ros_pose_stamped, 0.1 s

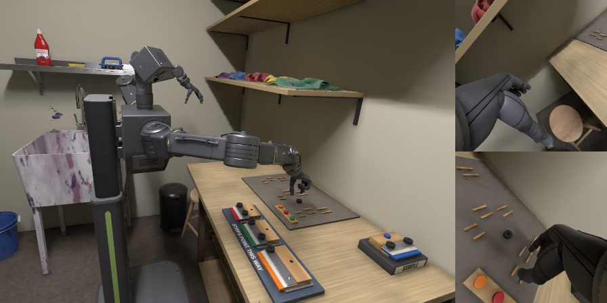R 611 -311 101, -1 0 -100, 100 5 -1, 22, tips 13 15 104, 12 63 105, 5 36 62, -9 34 55, -18 34 49. L 378 448 372, 0 0 -100, -100 0 0, 81, tips 13 10 103, 18 -89 104, 3 -90 105, -11 -90 102, -24 -88 86. Base. Camera -37 -1017 559, 39 87 -31, 92 -39 6
right_pose: {position: {x: 0.6110, y: -0.3106, z: 0.1014}, orientation: {x: -0.689, y: -0.725, z: 0.001, w: 0.003}}
right_gripper: {position: 0.0218}
right_thumb: {thumb_x: 0.0126, thumb_y: 0.0154, thumb_z: 0.1041}
right_index: {index_x: 0.0124, index_y: 0.0634, index_z: 0.1054}
right_middle: {middle_x: 0.0051, middle_y: 0.0363, middle_z: 0.0624}
right_ring: {ring_x: -0.0086, ring_y: 0.0341, ring_z: 0.0552}
right_little: {little_x: -0.0184, little_y: 0.0337, little_z: 0.0491}
left_pose: {position: {x: 0.3785, y: 0.4484, z: 0.3723}, orientation: {x: 0.707, y: -0.707, z: 0.000, w: 0.001}}
left_gripper: {position: 0.0806}
left_thumb: {thumb_x: 0.0126, thumb_y: 0.0104, thumb_z: 0.1033}
left_index: {index_x: 0.0177, index_y: -0.0891, index_z: 0.1042}
left_middle: {middle_x: 0.0034, middle_y: -0.0896, middle_z: 0.1052}
left_ring: {ring_x: -0.0105, ring_y: -0.0901, ring_z: 0.1021}
left_little: {little_x: -0.0236, little_y: -0.0879, little_z: 0.0857}
base: {forward: 0.0000, left: 0.0000, turn_left: 0.000}

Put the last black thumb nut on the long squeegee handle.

right_pose: {position: {x: 0.6652, y: -0.2679, z: 0.0906}, orientation: {x: -0.657, y: -0.754, z: -0.003, w: 0.000}}
right_gripper: {position: 0.0220}
right_thumb: {thumb_x: 0.0127, thumb_y: 0.0152, thumb_z: 0.1041}
right_index: {index_x: 0.0123, index_y: 0.0626, index_z: 0.1054}
right_middle: {middle_x: 0.0050, middle_y: 0.0362, middle_z: 0.0624}
right_ring: {ring_x: -0.0087, ring_y: 0.0340, ring_z: 0.0550}
right_little: {little_x: -0.0182, little_y: 0.0337, little_z: 0.0492}
left_pose: {position: {x: 0.3785, y: 0.4485, z: 0.3723}, orientation: {x: 0.707, y: -0.707, z: -0.001, w: 0.002}}
base: {forward: -0.0002, left: 0.0002, turn_left: 0.000}
